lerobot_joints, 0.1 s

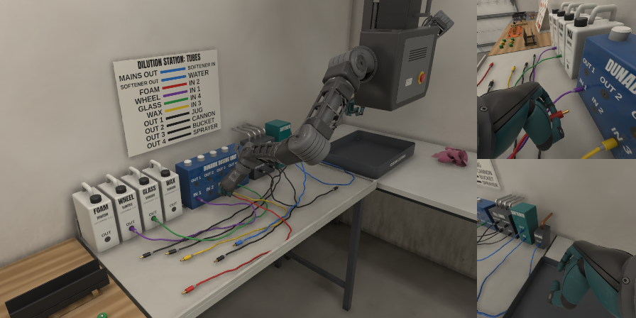R joints 4 112 -49 137 66 -11 55, 303 -305 255, -22 41 -89, 98 10 -20, 11, tips 17 29 106, 18 65 108, 7 43 74, -10 40 66. L joints -21 53 -8 103 11 -63 134, 409 501 79, 44 -18 -88, 4 -97 22, 1, tips 18 -36 105, 19 -58 107, 6 -45 62, -10 -43 55. Torso joints 546. Base. Camera -599 1339 789, 68 -62 -39, -68 -73 -3
{"right_j1.pos": 4.2, "right_j2.pos": 111.6, "right_j3.pos": -48.6, "right_j4.pos": 137.5, "right_j5.pos": 65.6, "right_j6.pos": -10.7, "right_j7.pos": 54.8, "right_grip.pos": 11, "right_thumb_x.pos": 16.9, "right_thumb_y.pos": 28.7, "right_thumb_z.pos": 106.1, "right_index_x.pos": 17.6, "right_index_y.pos": 65.2, "right_index_z.pos": 107.9, "right_middle_x.pos": 6.6, "right_middle_y.pos": 43.3, "right_middle_z.pos": 73.8, "right_ring_x.pos": -9.9, "right_ring_y.pos": 40.3, "right_ring_z.pos": 65.9, "left_j1.pos": -21.3, "left_j2.pos": 53.1, "left_j3.pos": -8.4, "left_j4.pos": 103.4, "left_j5.pos": 11.4, "left_j6.pos": -63.3, "left_j7.pos": 134.1, "left_grip.pos": 1, "left_thumb_x.pos": 18.1, "left_thumb_y.pos": -35.6, "left_thumb_z.pos": 104.9, "left_index_x.pos": 18.6, "left_index_y.pos": -57.5, "left_index_z.pos": 106.6, "left_middle_x.pos": 6.5, "left_middle_y.pos": -44.9, "left_middle_z.pos": 62.4, "left_ring_x.pos": -9.9, "left_ring_y.pos": -43.2, "left_ring_z.pos": 55.3, "t1.pos": 545.5, "forward.pos": 0.0, "left.pos": 0.0, "turn_left.pos": 0.0}

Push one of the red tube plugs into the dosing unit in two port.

{"right_j1.pos": 4.1, "right_j2.pos": 111.6, "right_j3.pos": -48.6, "right_j4.pos": 137.5, "right_j5.pos": 65.6, "right_j6.pos": -10.6, "right_j7.pos": 54.8, "right_grip.pos": 11, "right_thumb_x.pos": 16.5, "right_thumb_y.pos": 28.8, "right_thumb_z.pos": 106.0, "right_index_x.pos": 17.6, "right_index_y.pos": 65.1, "right_index_z.pos": 107.9, "right_middle_x.pos": 6.6, "right_middle_y.pos": 43.3, "right_middle_z.pos": 74.0, "right_ring_x.pos": -9.9, "right_ring_y.pos": 40.5, "right_ring_z.pos": 65.7, "left_j1.pos": -10.4, "left_j2.pos": 49.9, "left_j3.pos": -12.7, "left_j4.pos": 91.2, "left_j5.pos": 20.2, "left_j6.pos": -60.3, "left_j7.pos": 125.1, "left_grip.pos": 0, "left_thumb_x.pos": 20.0, "left_thumb_y.pos": -53.8, "left_thumb_z.pos": 94.2, "left_index_x.pos": 22.0, "left_index_y.pos": -41.0, "left_index_z.pos": 95.4, "left_middle_x.pos": 6.5, "left_middle_y.pos": -44.2, "left_middle_z.pos": 62.9, "left_ring_x.pos": -9.8, "left_ring_y.pos": -43.3, "left_ring_z.pos": 55.3, "t1.pos": 545.6, "forward.pos": 0.1, "left.pos": 0.0, "turn_left.pos": 0.0}
